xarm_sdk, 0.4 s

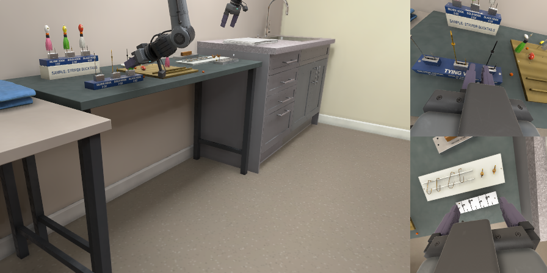R 256 -451 1043, 34 0 -94, 0 -100 0, 94. L 141 426 899, 90 5 -43, 5 -100 -1, 18. Base. Camera -908 1319 1099, 56 -75 -35, -80 -60 3
right.set_servo_cartesian([255.9, -451.0, 1042.8, -179.9, -20.0, -0.2])
right.set_gripper_position(850)
left.set_servo_cartesian([140.7, 426.3, 899.2, -179.2, -64.8, 2.3])
left.set_gripper_position(159)
base.move(0.0, 0.0, 0.0)

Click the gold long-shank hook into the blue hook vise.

right.set_servo_cartesian([256.1, -450.4, 1042.5, -179.9, -20.0, -0.2])
left.set_servo_cartesian([145.3, 480.9, 898.4, -179.1, -64.9, 2.0])
base.move(0.0, 0.1, 0.0)
